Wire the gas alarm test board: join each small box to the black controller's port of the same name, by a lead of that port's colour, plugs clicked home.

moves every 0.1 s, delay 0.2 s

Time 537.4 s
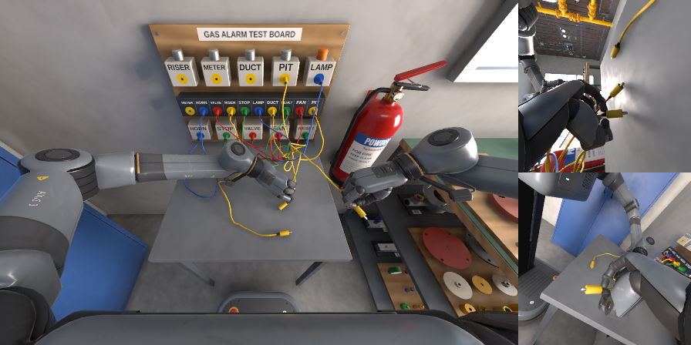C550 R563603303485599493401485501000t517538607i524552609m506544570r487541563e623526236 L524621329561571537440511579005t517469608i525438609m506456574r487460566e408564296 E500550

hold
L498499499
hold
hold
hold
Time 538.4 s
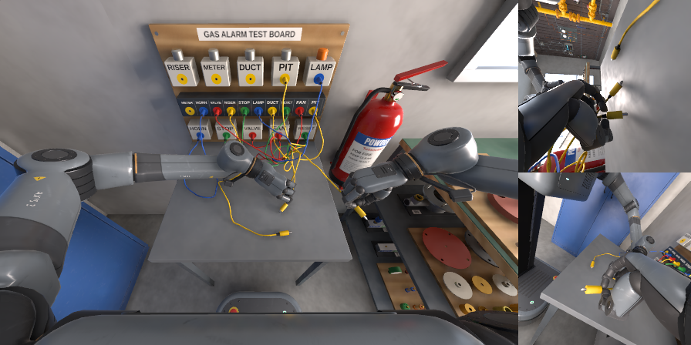C550 R563603303485599493401485501000t517538607i524552609m506544570r487541563e623526236 L523621329561570537440511579001t517466607i525441609m506456575r487460566e407564295 E500550

Lt500498500i500505500
Lt500498500i500501500
Lt500499499i500503498
Lt501492496i499509495m500500498r500500498
Lt502487493i499514492m500500497r500500497
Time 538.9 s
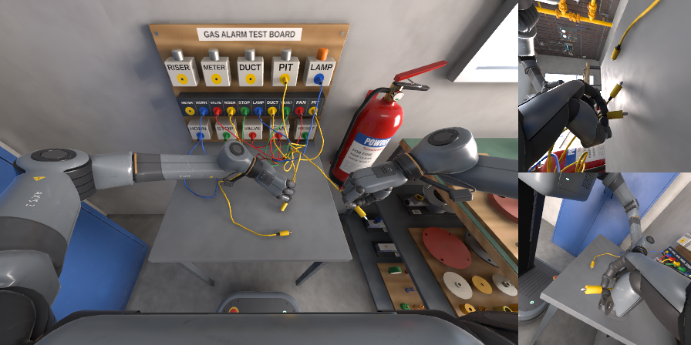C550 R563603303485599493401485501000t517538607i524552609m506544570r487541563e623526236 L523620329561570537440511579000t517463608i525444609m506456575r487460566e407564296 E500550

Lt503486492i499514491
L500499499t503486493i499514491m500500497r500500497
L498494499m500500497r500500497
L496489498t504488495i499512493m500500497
L496491498t503493497i499508496m500500497r500500497
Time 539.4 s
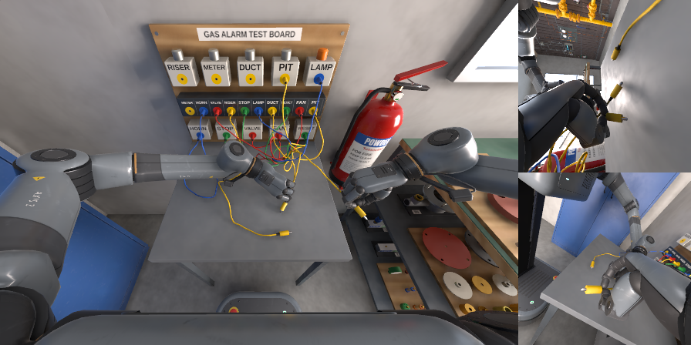C550 R563603303485599493401485501000t517538607i524552609m506544570r487541563e623526236 L523620328561570537440511579000t515461606i524448608m506456571r487460562e406563295 E500550

Lt503494498i499506497m500500497e500495501
Lm500500497r500499497
Lm500500497
L500498500501501500500i499507496m500500497r500499498
L497486503505503501500
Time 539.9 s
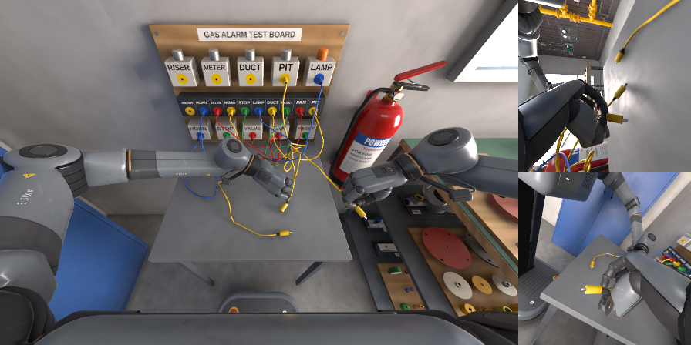C550 R563603303485599493401485501000t517538607i524552609m506544570r487541563e623526236 L522617328561571537440511579000t515462607i524447609m506456566r487459558e405561295 E500550

L493472507510506502500
L490465511517511504500m500499499r500499499
L487462515522514505500
L485461518523516507500t504492496i500509494
L484461520524517509500t503493497i499507496
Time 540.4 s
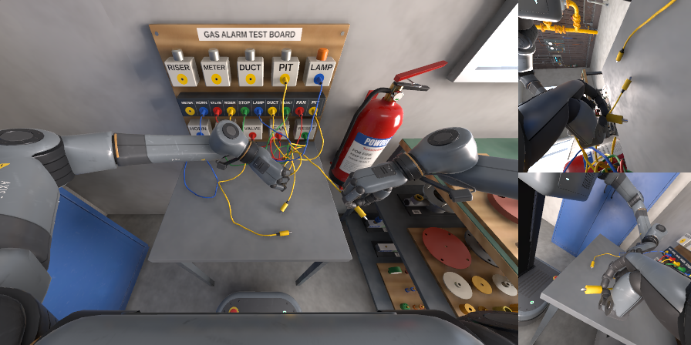C550 R563603303484599493401485501000t517538607i524552609m506544570r487541563e623526236 L518603333563564544452487587000t515462607i524447609m506455563r486458556e403550295 E500550

L484462522525517510500t503492496i499509494
L484461523525516511500t504490496i499510494
L484462525524515513500t504489495i499511493
L484462527523515514500t504487494i499512492
L484462530521513515500t505486492i499514490
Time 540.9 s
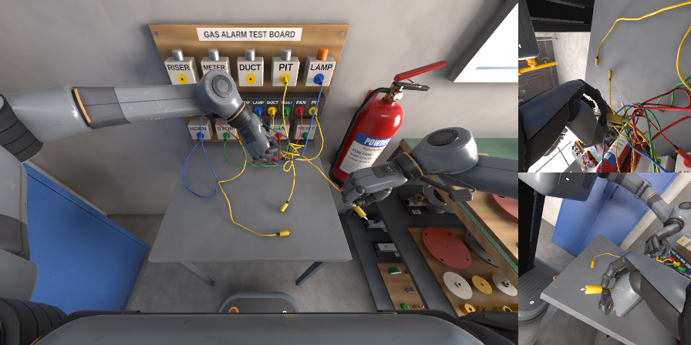C550 R563603303485599493401485501000t517538607i524552609m506544570r487541563e623526236 L509581345567554551487440579000t515462607i524448609m506455563r486457556e404533294 E500550

L483463532519511515500t505485492e514473500
L485467533515509514500i499514490e516477501
Rm500500499r500500499 L487471535512507512500t505487494i499512492e518484504
L489479534507504507500t505487493i499513491e516492506
Rr500500498 L491485532503501503500t505491496i499510494
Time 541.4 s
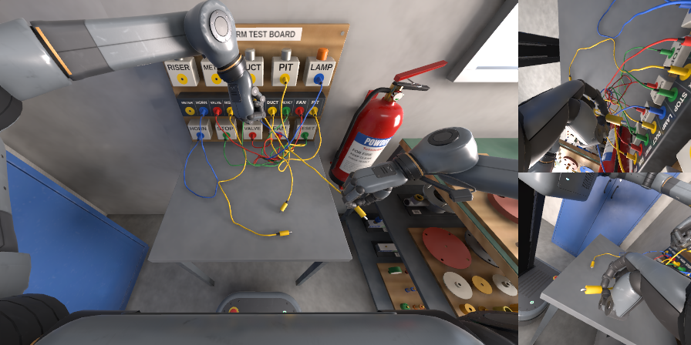C550 R563603303485599493401485501000t517538607i524552609m506544570r487541563e623526236 L501563363564553555520419555000t514460607i524448609m506455563r486457556e412521294 E500550

R500500500m500500499 L495492527t504494498i499507496
L498497522
L499500512i499508495
hold
Lt504496498i500505497m500501501r500500501
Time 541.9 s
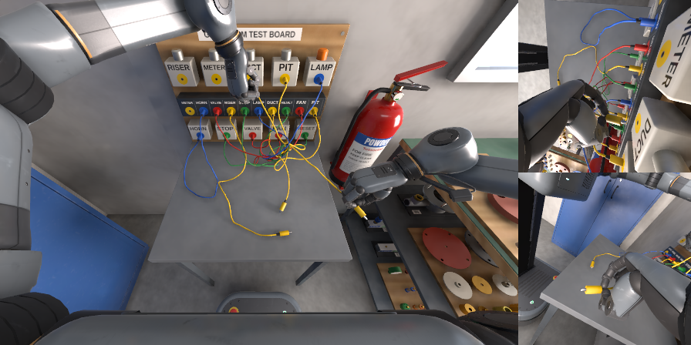C550 R563603303485599493401485501000t517538607i524552609m506544569r487541561e623526236 L498559376564554556523418553000t514460608i524448610m506455563r486457556e419521298 E500550

Lm500501503r500501502
hold
Lm500500503r500501503
hold
L501501501
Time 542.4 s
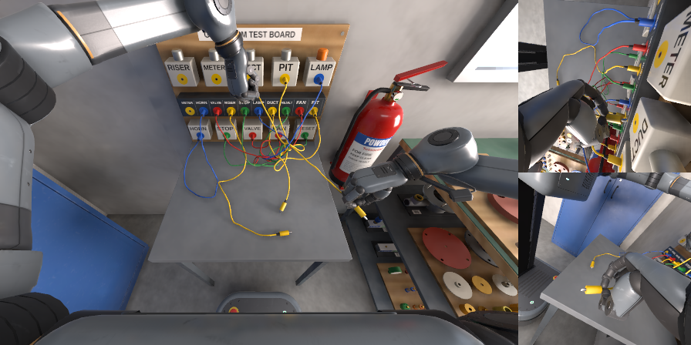C550 R563603303485599493401485501000t517538607i524552609m506544569r487541561e623526236 L498559376564553556523418552000t515461608i524448610m506456566r487458559e418521298 E500550

L504505505499498499500
L505507507499497498500
L503504505
L501501501
hold
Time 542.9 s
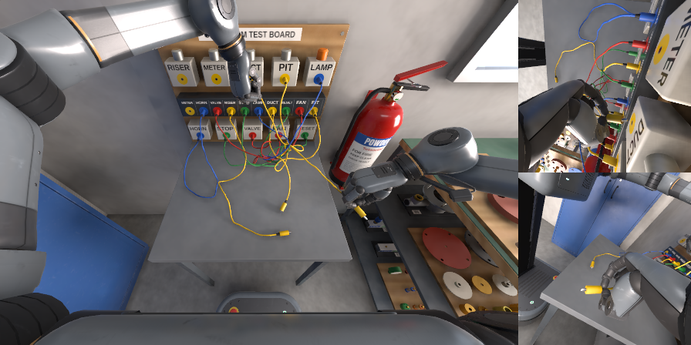C550 R563603303485599493401485501000t517538607i524552609m506544569r487541561e623526236 L500561378563553557520418554000t515461608i524448610m506455567r487459560e420523299 E500550

hold
hold
L500499500500502501500
L499498500501503502500
L500498503
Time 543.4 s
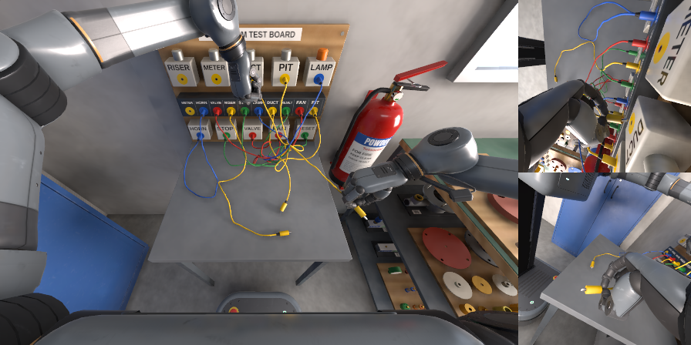C550 R563603303485599493401485501000t517538607i524552609m506544569r487541561e623526236 L500561378563553556521418554000t515461608i524448610m506455567r487459560e421523299 E500550

L499499505
L499499504500501500500
L498499502
L497498501501501501500
L495497500503501502500m500501501r500500501
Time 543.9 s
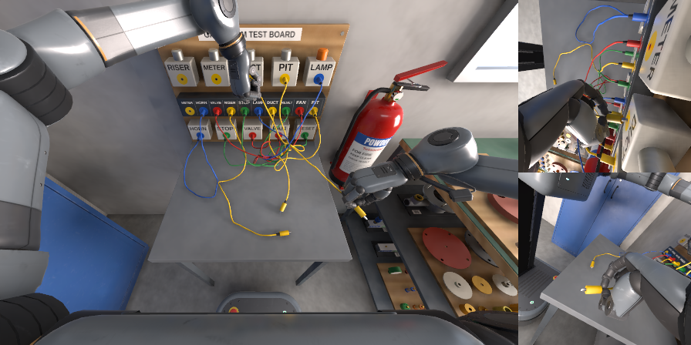C550 R563603303485599493401485501000t517538607i524552609m506544569r487541561e623526236 L499561380564553555523418552000t515461608i524448610m506455567r487459560e422523300 E500550

L494496500503501502500
L492495499503501502500m500500502
L492494499504502503500r500500501
L492493500504502503500
L493492500504502503500t503494497i499507496m500500501
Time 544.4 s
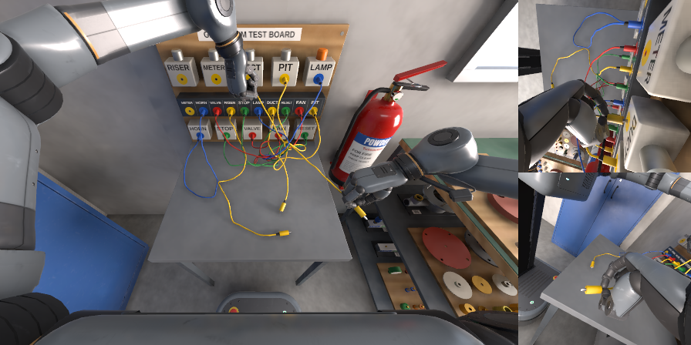C550 R563603303484599493401485501000t517538607i524552609m506544569r487541561e623526236 L497559379563553556528416547000t515461608i524447610m506456569r487459561e419521298 E500550

L494493501504502503500
L496495501t503493496i499508495
Li499509495m500500499
Lt503494497i499508496
Rm500500501r500500501 Lt503495497i499506496
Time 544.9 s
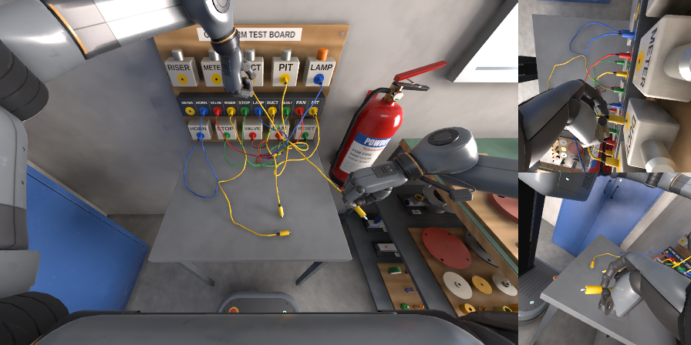C550 R563603304485599493401485501000t517538607i524552609m506544569r487541561e623526236 L495557379563553557533416543000t515461608i524447610m506456570r487459562e418520297 E500550

hold
L500497503m500500501r500501501
Rm500500501r500500501 L502497504
L502497506
L501497509
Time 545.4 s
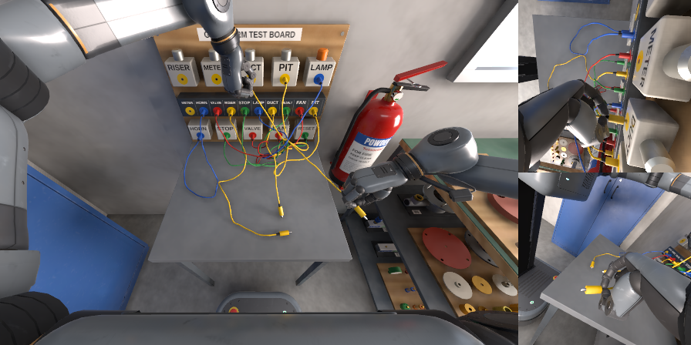C550 R563603304485599493401485501000t517538607i524552609m506544570r487541562e623526237 L495557379563553557533416543000t515461608i524447610m506456570r487459562e419520298 E500550

L499497510
L499497510
L500498509
L501497509
L502498509
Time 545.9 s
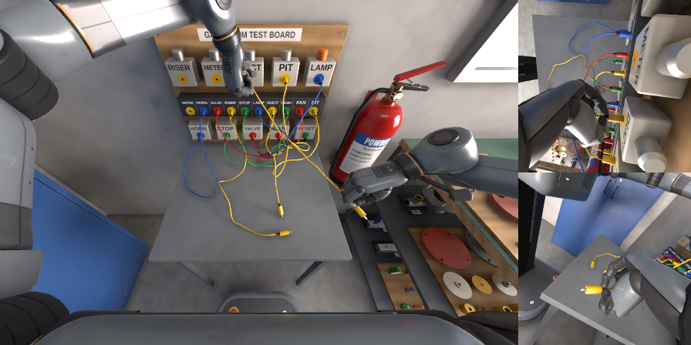C550 R563603304485599493401485501000t517538607i524552609m506544570r487541562e623526237 L495557381563553557533416543000t515461608i525445610m506456570r487460563e421520299 E500550

L502500509t503496498i499509497m500500501
L501500507
L500500504
L500500502
L501500501
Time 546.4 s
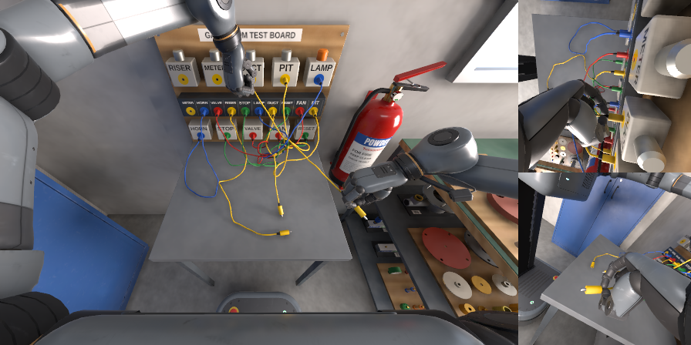C550 R563603304485599493401485501000t517538607i524552609m506544570r487541562e623526237 L495556381563553557532416543000t515461608i525445610m506456571r487460563e420520299 E500550

L501500500
Lt503494497i499509496
hold
Lt503493496i499510494m500500499r500499499
hold
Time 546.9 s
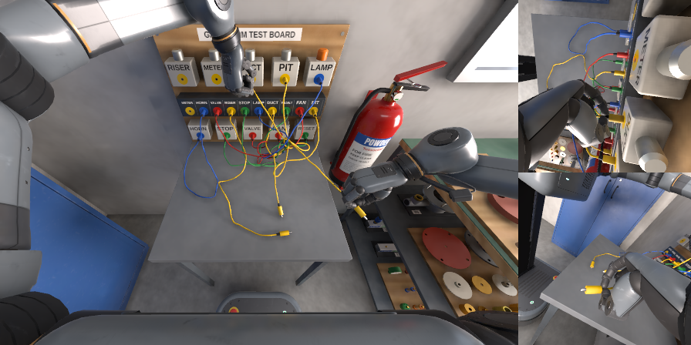C550 R563603304485599493401485501000t517538607i524552609m506544570r487541562e623526236 L495557380563553557532415542000t515462608i525446611m506456570r487459562e420520298 E500550

Li499508494
Lt503499498i500502497m500500502r500501502
Lt502506500i501494498m500500504r500501504
L501499501t502508501i501492499m500500505r500501505
Lt501508500i501491499
Li500495500
Lt500502499i500499500
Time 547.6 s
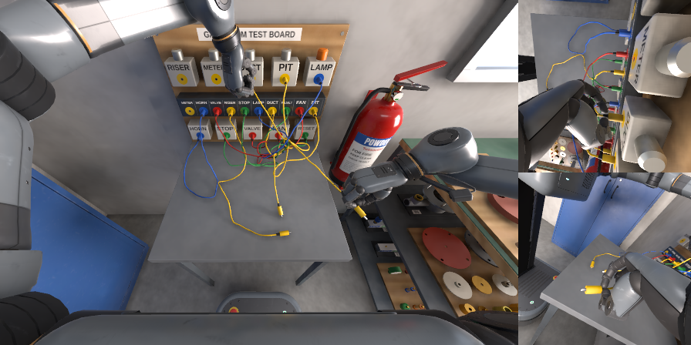C550 R563603303485599493401485501000t517538607i524552609m506544570r487541562e623526236 L495556381563553557532415542004t517468608i525439609m506456575r487460566e420520298 E500550

hold
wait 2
L498498498
L496496495
L494494490
L491493483
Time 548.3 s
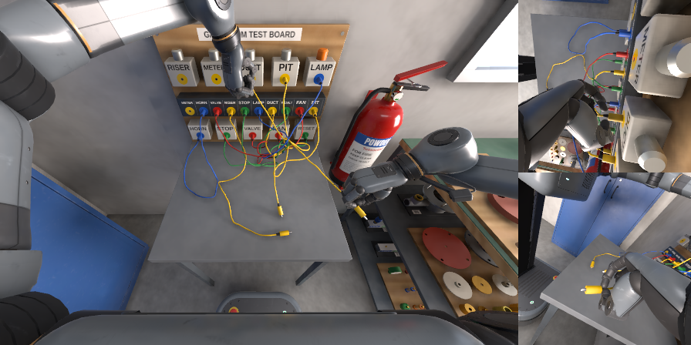C550 R563603303485599493401485501000t517538607i524552609m506544570r487541562e623526236 L495556380563553557532415542007t517470607i525438609m506456575r487460567e419520297 E500550

L494495473t500501500i500498500
L501500463
L507507461501507504500
L510513465503519511500e495493493
L511517472505528516500
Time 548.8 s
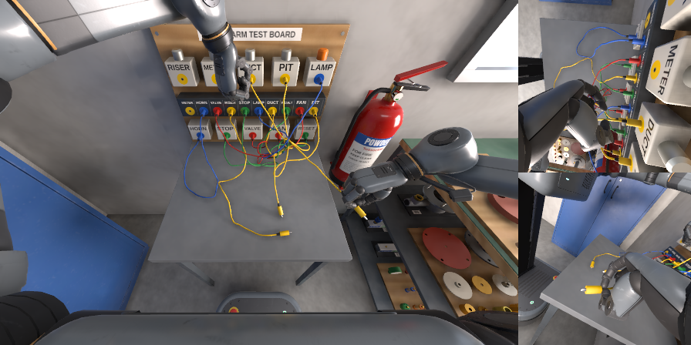C550 R563603303485599493401485501000t517538607i524552609m506544570r487541562e623526236 L493555366563553557533415541008t517471607i526436609m506456575r487460567e409517291 E500550

L510518477506532518500
L509517480505533517500
L509516481505534517500
L510517482505534517500
L511516484505534516500
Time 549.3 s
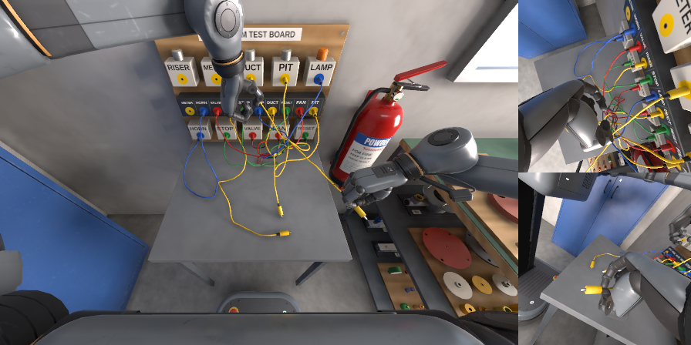C550 R563603303485599493401485501000t517538607i524552609m506544570r487541562e623526236 L498564351568568526570429503009t517471607i526436609m506456575r487460567e412515291 E500550

L510516485504535515500e511497504
L510516485504535515500
L511517485505535515500
L511517485505535514500
L511516485504535514500
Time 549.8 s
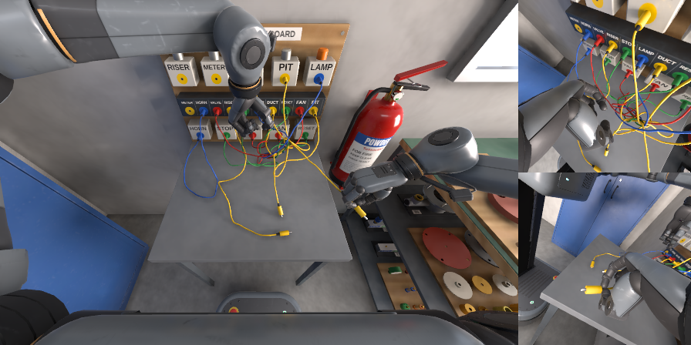C550 R563603303485599493401485501000t517538607i524552609m506544570r487541562e623526236 L503574341551586493571454447009t517471607i526436609m506456575r487460567e418514294 E500550

L511517485504535514500
L511518484505535513500
L512518484506535513500e512497503
L512518483506535513500
L512519482507535513500
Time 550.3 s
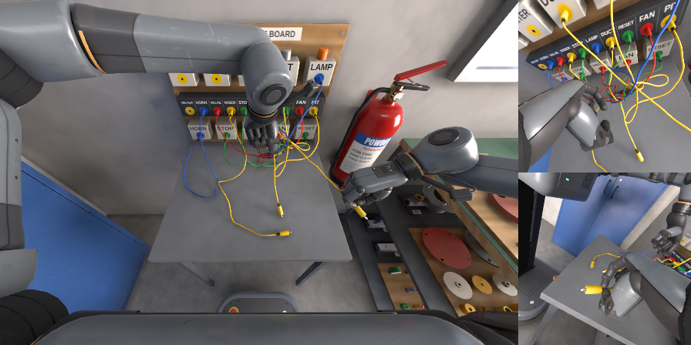C550 R563603303485599493401485501000t517538607i524552609m506544570r487541562e623526236 L508584332516596479529475408009t517471607i526436609m506456575r487460567e424514297 E500550

L512521481507534513500
L512522481508534513500
L513522480509534512500
L513523479509532511500
L512523479509529510500
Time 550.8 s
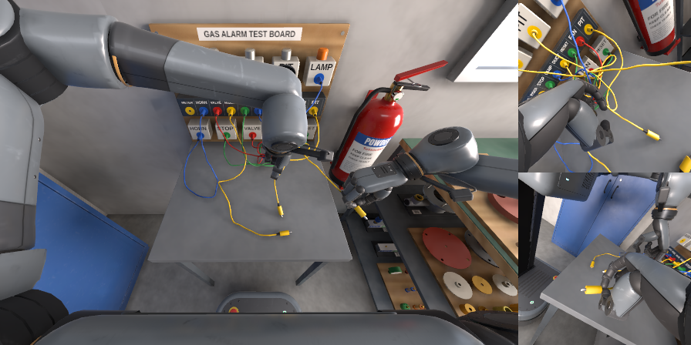C550 R563603303485599493401485501000t517538607i524552609m506544570r487541562e623526236 L513596322481598495469490406009t517471607i526436609m506456575r487460567e432514299 E500550

L510522481509525508500
L510521483506518505500
L509520485503508502500
L505519491
L497518501
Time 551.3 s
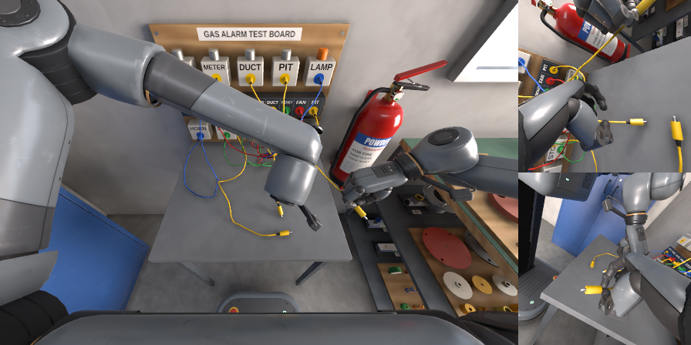C550 R563603303485599493401485501000t517538607i524552609m506544570r487541562e623526236 L519608313470593521431494428009t517471607i526436609m506456575r487460567e442516301 E500550

L493515508500500500500
L493512508
L496507505
L498503502
hold
